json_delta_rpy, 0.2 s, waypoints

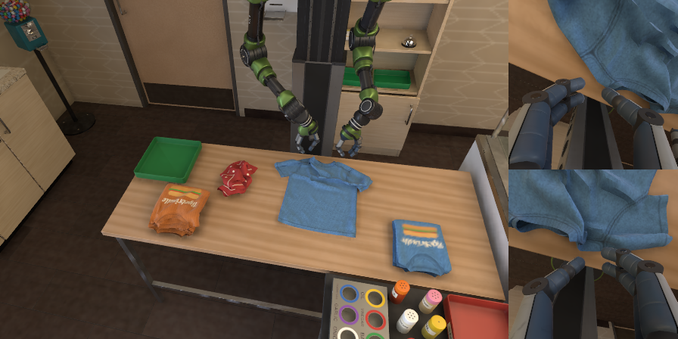R 236 -3 81, 10 0 -99, 40 -92 4, 21, tips 0 -20 146, 12 19 147, -12 19 147. L 234 182 82, 8 0 -100, 39 -92 3, 22, tips 0 20 146, 12 -19 147, -12 -19 147. Base. Camera 1405 88 1190, -65 -20 -73, -23 97 -6

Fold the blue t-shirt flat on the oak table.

{"right": {"position": {"x": 5.1, "y": -3.1, "z": 5.7}, "rotation": {"roll": 0.0, "pitch": -0.3, "yaw": -2.8}, "thumb": {"thumb_x": 0.0, "thumb_y": 0.4, "thumb_z": -0.1}, "index": {"index_x": 0.0, "index_y": -0.7, "index_z": -0.1}, "middle": {"middle_x": 0.0, "middle_y": -0.8, "middle_z": -0.1}}, "left": {"position": {"x": 5.0, "y": 1.2, "z": 5.2}, "rotation": {"roll": 0.2, "pitch": 0.3, "yaw": -1.7}, "grip": 0.18, "thumb": {"thumb_x": 0.0, "thumb_y": 0.1, "thumb_z": 0.0}, "index": {"index_x": 0.0, "index_y": -0.2, "index_z": 0.0}, "middle": {"middle_x": 0.0, "middle_y": -0.2, "middle_z": 0.0}}}
